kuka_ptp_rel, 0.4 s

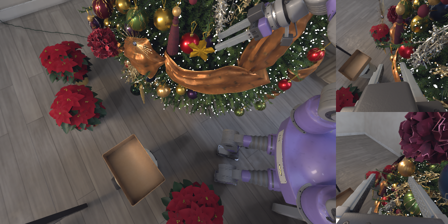R joints 14 -23 35 25 15 148, 392 -242 1286, 89 -13 -43, -8 -99 13, 80. L joints -55 8 85 -45 61 62, 410 -216 974, 64 -5 -77, -9 -100 0, 40. Torso joints 138. Camera 504 213 1356, 4 -38 -93, -97 -22 5

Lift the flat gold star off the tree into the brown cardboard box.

L: PTP_REL {A1 2.37, A2 2.64, A3 2.96, A4 0.99, A5 -1.65, A6 -1.96}
